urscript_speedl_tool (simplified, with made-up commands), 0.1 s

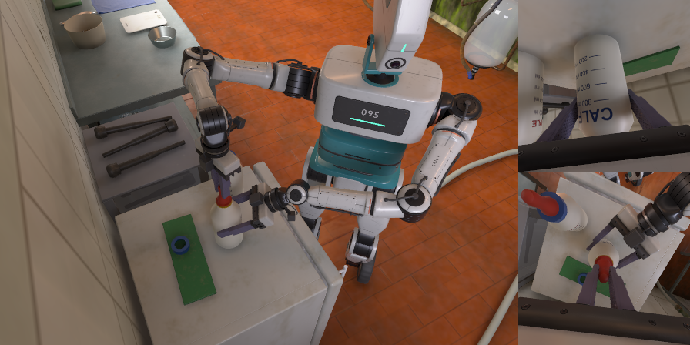R -110 836 630, 0 100 0, 65 0 -76, 20. L -121 985 630, -87 50 -3, 3 0 -100, 91. Base. Camera 1942, -1 77 64, 100 1 0

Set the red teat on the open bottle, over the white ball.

right: speedl(in_tool([-0.003, -0.003, 0.003, 0.00, 0.00, 0.00]), a=5)
right: rq_move(218)
left: speedl(in_tool([0.000, 0.000, 0.000, 0.00, 0.00, 0.00]), a=5)
left: rq_move(92)
set_base([0.000, 0.000, 0.00])
